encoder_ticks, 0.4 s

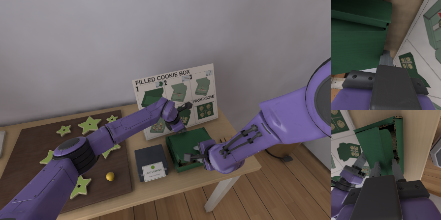R joints 145 -11 16 128 -9 22 85, 471 -102 90, 52 20 -83, -77 -31 -56, 34. L joints 65 13 106 65 54 73 -42, 612 -44 45, 18 -44 -88, 93 37 1, 0. Torso joints 809. Base. Head 5 45. Camera 130 7 668, 70 6 -71, 9 -100 0
3694,1922,2225,3508,1946,2297,3018,34,2791,2192,3253,2784,2658,2877,1567,0,809,0,0,2048,2104,2561

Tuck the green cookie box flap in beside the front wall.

3672,1919,2224,3448,1991,2145,3050,40,2791,2189,3253,2779,2660,2876,1564,0,809,0,0,2048,2104,2561
